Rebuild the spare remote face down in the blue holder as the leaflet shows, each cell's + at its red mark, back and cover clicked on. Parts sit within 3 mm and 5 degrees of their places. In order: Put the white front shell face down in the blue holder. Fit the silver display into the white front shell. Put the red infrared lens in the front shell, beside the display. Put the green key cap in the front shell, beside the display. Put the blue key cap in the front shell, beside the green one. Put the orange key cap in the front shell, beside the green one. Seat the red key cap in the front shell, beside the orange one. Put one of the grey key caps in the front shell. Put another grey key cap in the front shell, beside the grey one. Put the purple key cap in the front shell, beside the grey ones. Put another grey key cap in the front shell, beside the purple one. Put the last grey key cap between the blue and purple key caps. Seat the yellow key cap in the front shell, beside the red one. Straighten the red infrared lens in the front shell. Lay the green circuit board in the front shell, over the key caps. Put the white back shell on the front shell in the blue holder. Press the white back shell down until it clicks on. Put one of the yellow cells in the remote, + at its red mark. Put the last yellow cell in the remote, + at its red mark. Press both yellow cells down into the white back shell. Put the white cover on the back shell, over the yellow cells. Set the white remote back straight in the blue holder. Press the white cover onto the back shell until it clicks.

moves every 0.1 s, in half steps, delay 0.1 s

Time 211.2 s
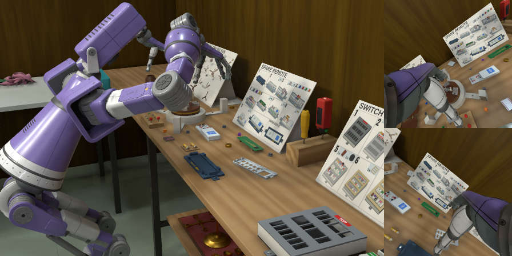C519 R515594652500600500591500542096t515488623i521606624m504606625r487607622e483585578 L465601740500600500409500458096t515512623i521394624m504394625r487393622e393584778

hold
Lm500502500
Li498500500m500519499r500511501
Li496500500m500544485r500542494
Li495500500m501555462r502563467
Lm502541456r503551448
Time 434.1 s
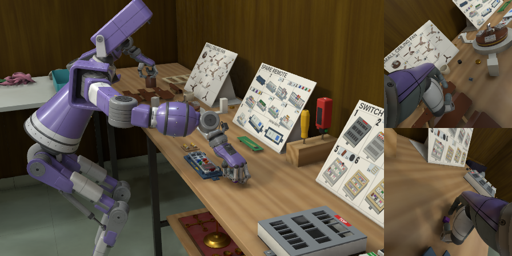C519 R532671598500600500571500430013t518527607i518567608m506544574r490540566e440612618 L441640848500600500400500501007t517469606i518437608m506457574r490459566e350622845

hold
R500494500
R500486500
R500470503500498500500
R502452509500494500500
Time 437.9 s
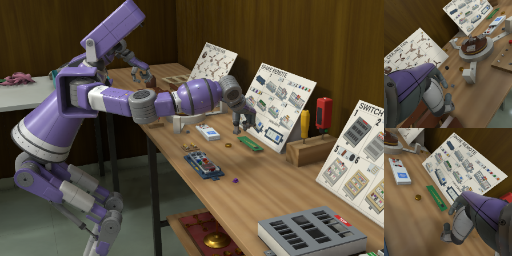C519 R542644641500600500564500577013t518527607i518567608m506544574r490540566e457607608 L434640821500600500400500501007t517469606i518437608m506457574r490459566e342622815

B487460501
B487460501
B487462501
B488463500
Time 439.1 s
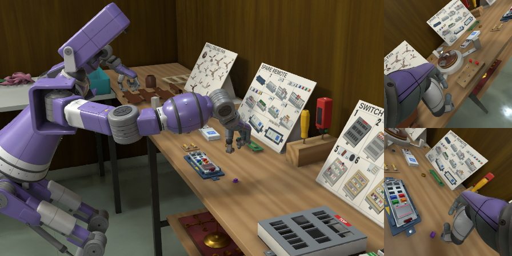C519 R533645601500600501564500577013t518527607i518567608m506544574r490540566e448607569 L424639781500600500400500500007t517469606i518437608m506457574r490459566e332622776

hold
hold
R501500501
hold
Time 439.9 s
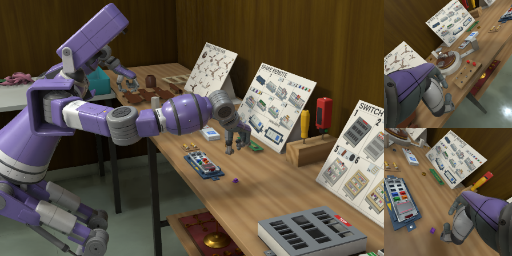C519 R533644599500600500564500577013t518527607i518567608m506544574r490540566e448607568 L423640779500600500400500500007t517469606i518437608m506457574r490459566e332622775

R504570486t500503499i500496499m500500499
R504588480500502500500t500502500i500498500m500500501
R504582483t500503499i500497499m500499500
R502556490t499500500i500501500m500500501
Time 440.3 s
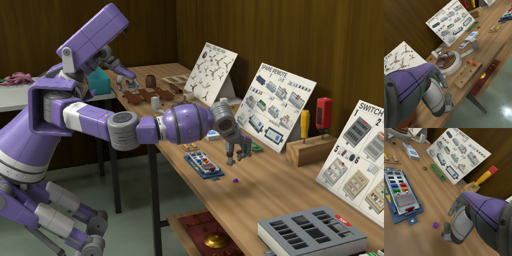C519 R533658597500600500564500577010t518529606i518565608m506544574r490540566e447615568 L423640779500600500400500500007t517469606i518437608m506457574r490459566e332622775

Rt500499500
Ri500501500
hold
R500500500
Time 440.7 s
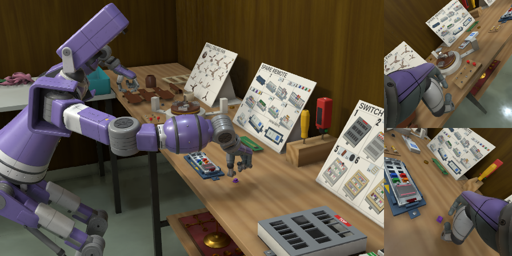C519 R534663596500600500564500576011t518529606i518565607m506544574r490540566e447616569 L423640779500600500400500500007t517469606i518437608m506457574r490459566e332622775

R500506506500502500500
R499514511500506500500
R499524517499508501500
R500528516497508500500
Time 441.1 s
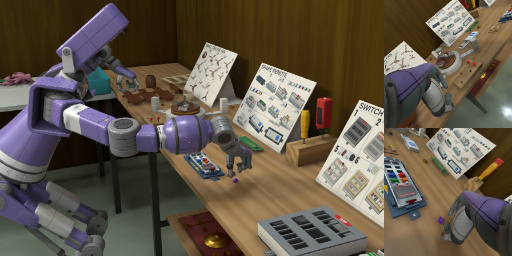C519 R534665598500600500567500574011t518529606i518565607m506544574r490540566e447617568 L423640779500600500400500500007t517469606i518437608m506457574r490459566e332622775

R499526511499506499500
R498522504
R500518500e500500500
R500512500
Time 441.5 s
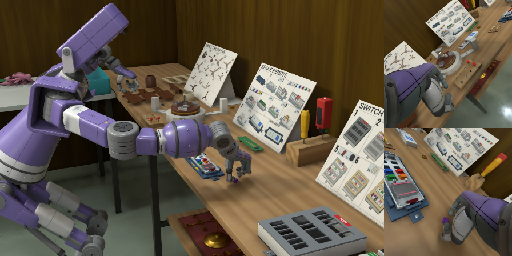C519 R533670599500600499569500572011t518529606i518565607m506544574r490540566e446618568 L423639779500600500400500500007t517469606i518437608m506457574r490459566e332622775

hold
R500502500
hold
hold
Rt500503500i500498500
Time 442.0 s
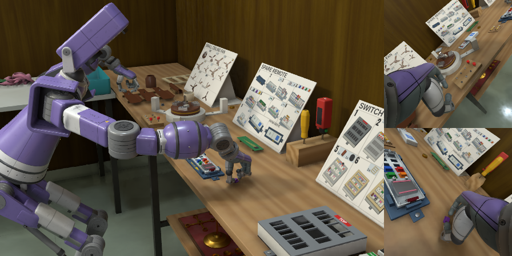C519 R534671599500600500569500572011t518529606i518565607m506544574r490540566e446618568 L423640779500600500400500500007t517469606i518437608m506457574r490459566e332622775

Rt500505500i500495500
hold
Ri501495500
Ri501495500
Rt500501500i501495500
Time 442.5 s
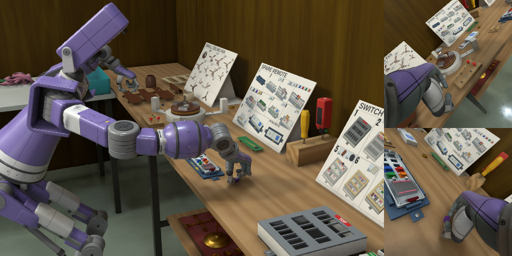C519 R534671599500600500569500572003t518534606i518560608m506544574r490540566e446618568 L423640779500600500400500500007t517469606i518437608m506457574r490459566e332622775

Rt500502500i500495500
Rt500500499i500499499
Rt500503498i500497498m500500498r500500498
Rt501506496i501494496m500500497r500500497
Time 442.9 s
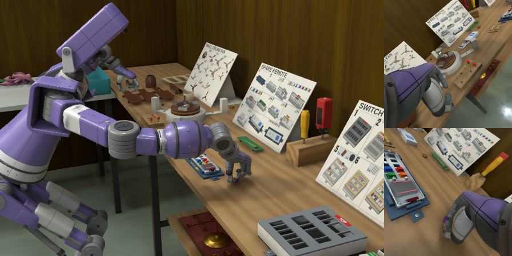C519 R534671599500600500569500572002t517533606i519557608m506544574r490540566e446618568 L423640779500600500400500500007t517469606i518437608m506457574r490459566e332622775

Rm500500497
Rt501508497i502492496m500500497r500500497
Rm500500497r500500497
Rm500500497
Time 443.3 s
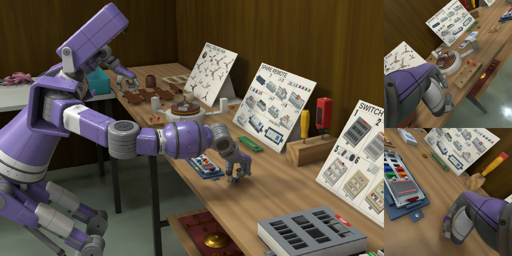C519 R534671599500600500569500572001t518534606i519557608m506544570r490541562e446618568 L423640779500600500400500500007t517469606i518437608m506457574r490459566e332622775

Rm500500497r500501497
hold
R500500500m500500497r500501497
R500496500
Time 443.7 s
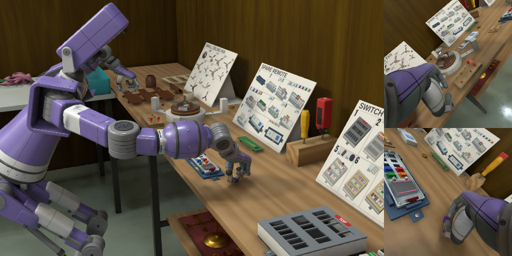C519 R534671599500600500569500572001t518534606i520557608m506544567r490541558e446618568 L423640779500600500400500500007t517469606i518437608m506457574r490459566e332622775

R500488500m500500497r500501498
R500478500
R497464503500502500500
R494450508m500501499r500501499
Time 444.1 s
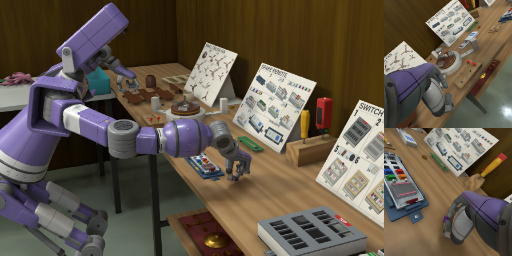C519 R534668599500600499569500572001t518534606i520557608m506544564r490542556e446616567 L423640779500600500400500500007t517469606i518437608m506457574r490459566e332622775

R488436516499506499500
R481430524499508499500
R472432535497512497500
R464442550495518497500
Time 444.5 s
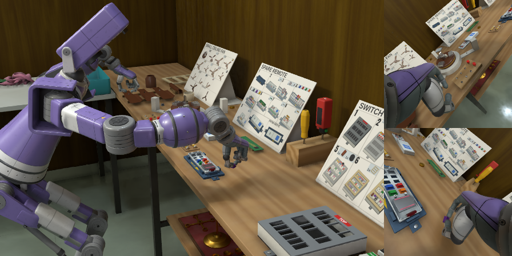C519 R531655603501600499572500569001t518534606i520557608m506545563r490543555e443611563 L423640779500600500400500500007t517469606i518437608m506457574r490459566e332622775

R454462562493524495500e481472479
R446478572492528494500e488476487
R441492579492530494500e497484497
R438500584490532495500e508488509
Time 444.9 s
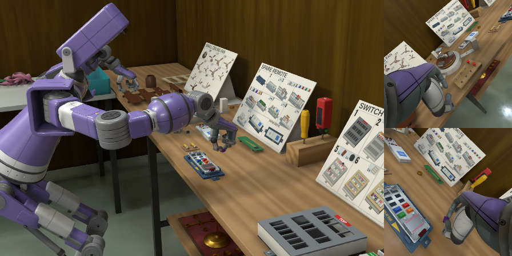C519 R521647616505600492583500555001t518534606i520557608m506545563r490543555e440606560 L423640779500600500400500500007t517469606i518437608m506457574r490459566e332622775

R440514583490530495500
R447526576492526497500
R449542572493520498500
R454548562496514498500
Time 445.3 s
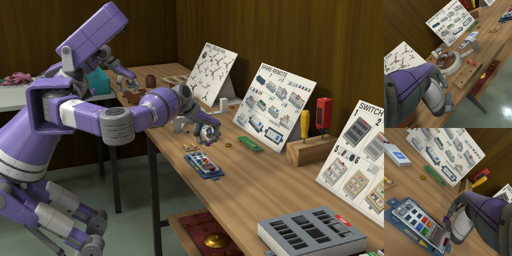C519 R509651632506599485593500537001t518534606i520557608m506545563r490543555e446607566 L423640779500600500400500500007t517469606i518437608m506457574r490459566e331621775

R463552549497508500500e524518527
R472550538497506500500e522514528
R481538527e514514519
R488522516
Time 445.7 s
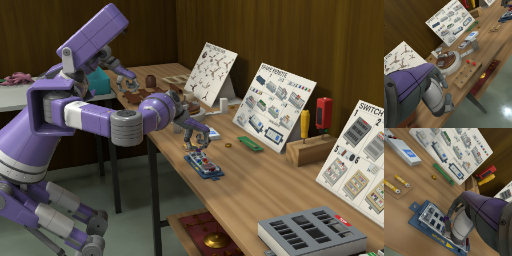C519 R502661642506598482595500532001t518534606i520557608m506545563r490543555e450611572 L423639779500600500400500500007t517469606i518437608m506457574r490459566e332622775

R493514507
R497506503
hold
hold
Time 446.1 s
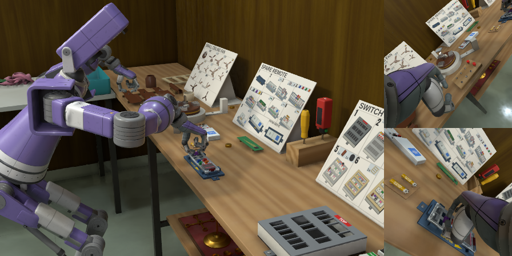C519 R501663643506598482595500532001t518534606i520557608m506545563r490543555e450612572 L423640779500600500400500500007t517469606i518437608m506457574r490459566e332622775

R500506500499500499500
R499510501
R499514501
R499514501
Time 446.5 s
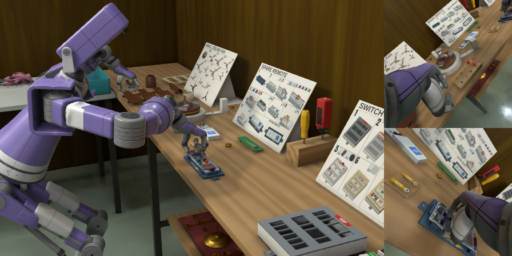C519 R501665644507598481595500532001t518534606i520557608m506545563r490543555e451613572 L423640779500600500400500500007t517469606i518437608m506457574r490459566e332622775

R500510500
R499506499
R496504498
hold
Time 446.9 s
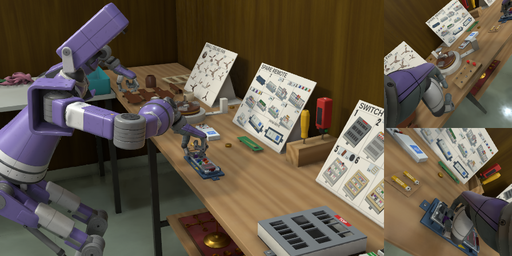C519 R500666643507598481595499532001t518534606i520557608m506545563r490543555e450613572 L423640779500600500400500500007t517469606i518437608m506457574r490459566e332622775

hold
R500502500
R500500503
R501500504503500500500
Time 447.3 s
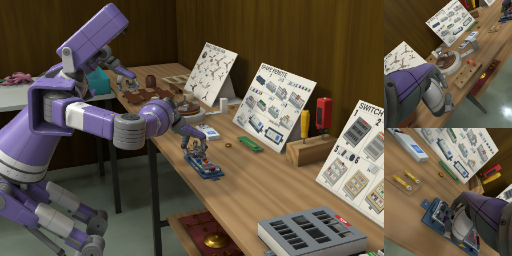C519 R500667644507598481595500532001t518534606i520557608m506545563r490543555e450613572 L423640779500600500400500500007t517469606i518437608m506457574r490459566e332622775

R501502504507500502500
R500502503508500503500
R500502503510500505500
R501502501508500503500
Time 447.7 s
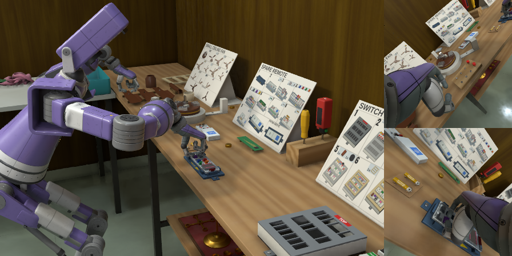C519 R500667644505599486595500531002t517534606i520556608m506545563r490543555e449614571 L423639779500600500400500500007t517469606i518437608m506457574r490459566e332622775

R500502500507500502500
Rt502507497
hold
hold
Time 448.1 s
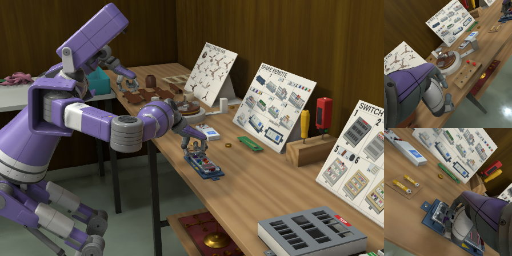C519 R500667644504599490595500531002t517534606i520556608m506545563r490543555e449614570 L423639779500600500400500500007t517469606i518437608m506457574r490459566e332622775

Rt501504498i500496498
Rt499500500i500499500
Rt500499500i500501500
Rt500498500i500502500
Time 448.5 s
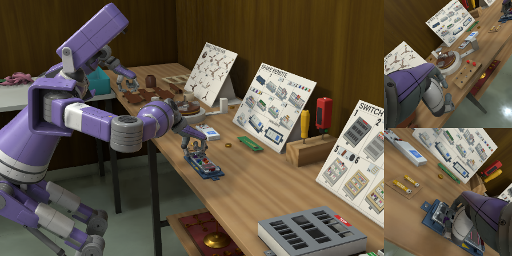C519 R500667644504599490595500532002t517534606i520557608m506545563r490543555e449614570 L423640779500600500400500500007t517469606i518437608m506457574r490459566e332622775

Rt500497500i500503500
Rt500496500i500503500
Rt501496501i500503500
Rt501496501
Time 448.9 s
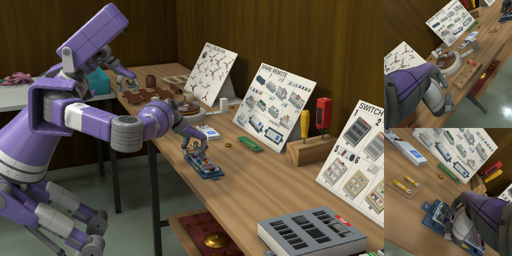C519 R500667644504599490595500532007t517530606i520560608m506545563r490543555e449614570 L423640779500600500400500500007t517469606i518437608m506457574r490459566e332622775

hold
hold
hold
R500496500 L509502513500494500500t500502500i500498499
R500488500 L519506531500488500500
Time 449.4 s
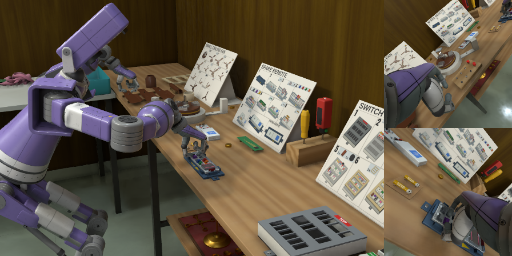C519 R500667644504599489595500532010t517528606i520561608m506545563r490543555e449614570 L423640779500600500400500500007t517469606i518437608m506457574r490459566e332622775

R499468499t500501500i500501500m500500501r500499501 L535510557500476500500i500498500
R498448494t500503500i499501500m500499505r500498505 L548514578500468500500e539482529
R494422487m500498507r500498507e494458487 L558516596500462500500e550482533
R487402477i499501500m500499507r500498508e484448479 L563518605501458499500e560480538
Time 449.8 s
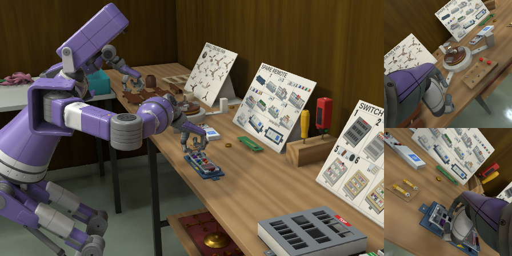C519 R499659643504599489595500532008t518530607i519562608m506544566r490542558e448609569 L431642792500600499402500482010t517471606i518435608m506457575r490459566e340618781

R481394461501500501500m500500506 L564520606503456500500e563478535
R478402439r500499503 L566522608503456500500
R480434414503500503500r500500502 L562532600503462500500
R481462388504500502500m500500501 L558548593503468500500
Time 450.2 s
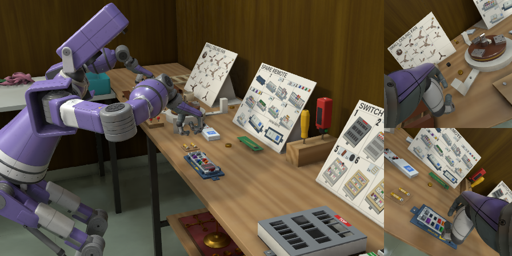C519 R496639634504599490595499532007t518531607i518563608m506543573r490540565e439602559 L444646814500600499411499454010t517471606i518435608m506457575r490459566e353613788

R482486371504500502500m500500501 L549562580503476497500
R483496363 L540568566503484497500
R480500366503500503500 L527558546
R473500367 L519542531503496500500
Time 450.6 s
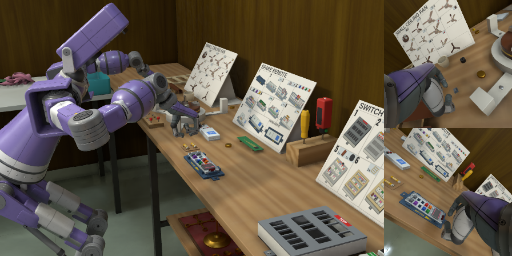C519 R492636608503600493595499532007t518531607i518563608m506543574r490540566e417604545 L454659829500600499419499441010t517471606i518435608m506457575r490459566e364610790

R451500384504500502500 L508520515
R428500401504500502500 L502506506
R405500416e365508480
R388498425503500503500e359516494
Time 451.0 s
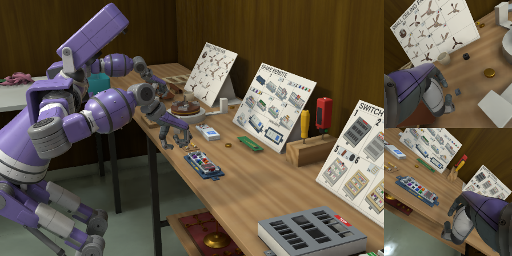C519 R480636584502600496595499532007t518531607i518563608m506543574r490540566e390605539 L456663832500600500420500440010t517471606i518435608m506457575r490459566e366610791

R382500430e358524508
R384502432503500503500e360522522
R391508434504500502500e370524534
R403512439505500503500e393526539
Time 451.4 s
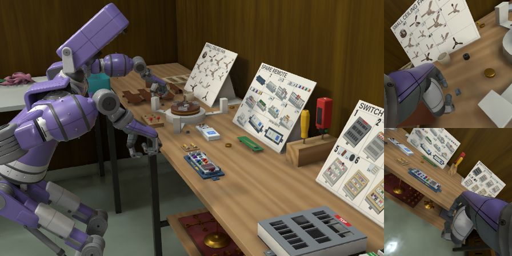C519 R455636570502600497595499532007t518531607i518563608m506543574r490540566e361610544 L456662832500600500420500440010t517471606i518435608m506457575r490459566e366610791

R429518450e427524532
R458518468
R483514483
R495504494
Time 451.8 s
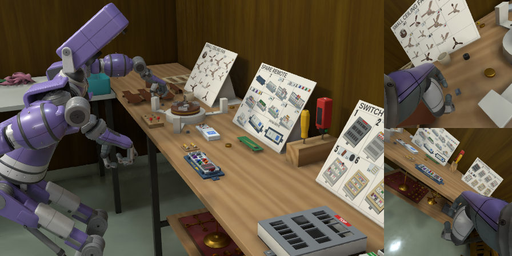C519 R442639561501600500595499532007t518531607i518563608m506543574r490540566e350614549 L456663832500600500420500440010t517471606i518435608m506457575r490459566e366610791

hold
hold
L504508496
L510516494500502500500
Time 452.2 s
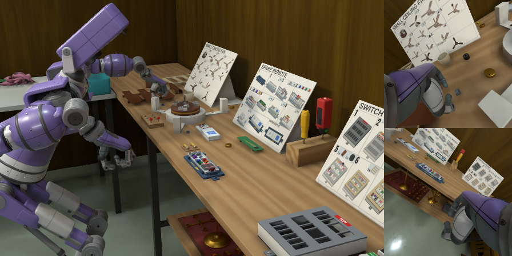C519 R442639561500600499595500532007t518531607i518563608m506543574r490540566e350614549 L456663832500600500420500440010t517471606i518435608m506457575r490459566e366610791

L515524492500504500500
L515528492499504499500
L509526495
L504524499
